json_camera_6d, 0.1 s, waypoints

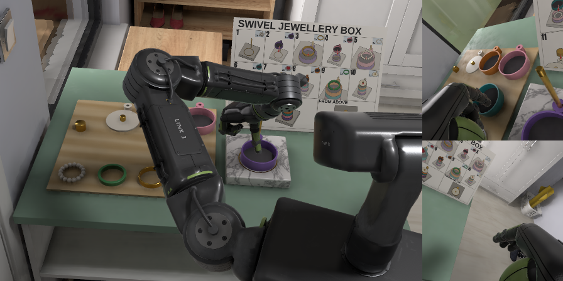R 457 5 1017, -7 76 65, 30 -60 74, 96, tips 15 -12 123, 21 106 124, 4 106 125, -13 107 122, -28 104 102. L 67 -6 1304, -7 75 65, 78 45 -43, 67, tips 15 10 123, 16 -100 124, 6 -44 74, -10 -41 66, -22 -39 60. Base. Camera 951, 7 -76 -65
{"right": {"position": [0.457, 0.005, 1.017], "rotation": [-0.952, -0.245, 0.185, 0.299, -0.602, 0.741], "gripper": 0.096, "thumb": [0.015, -0.012, 0.123], "index": [0.021, 0.106, 0.124], "middle": [0.004, 0.106, 0.125], "ring": [-0.013, 0.107, 0.122], "little": [-0.028, 0.104, 0.102]}, "left": {"position": [0.067, -0.006, 1.304], "rotation": [0.617, -0.483, 0.622, 0.784, 0.447, -0.430], "gripper": 0.067, "thumb": [0.015, 0.010, 0.123], "index": [0.016, -0.100, 0.124], "middle": [0.006, -0.044, 0.074], "ring": [-0.010, -0.041, 0.066], "little": [-0.022, -0.039, 0.060]}, "base": [0.000, 0.000, 0.000]}

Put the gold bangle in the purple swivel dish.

{"right": {"position": [0.456, 0.005, 1.017], "rotation": [-0.952, -0.244, 0.185, 0.299, -0.603, 0.740], "gripper": 0.096, "thumb": [0.015, -0.012, 0.123], "index": [0.021, 0.106, 0.124], "middle": [0.004, 0.106, 0.125], "ring": [-0.013, 0.107, 0.122], "little": [-0.028, 0.104, 0.102]}, "left": {"position": [-0.003, 0.010, 1.278], "rotation": [0.721, -0.417, 0.553, 0.689, 0.510, -0.515], "gripper": 0.048, "thumb": [0.015, -0.002, 0.124], "index": [0.015, -0.088, 0.125], "middle": [0.006, -0.044, 0.073], "ring": [-0.010, -0.041, 0.065], "little": [-0.021, -0.039, 0.060]}, "base": [0.000, 0.000, 0.000]}
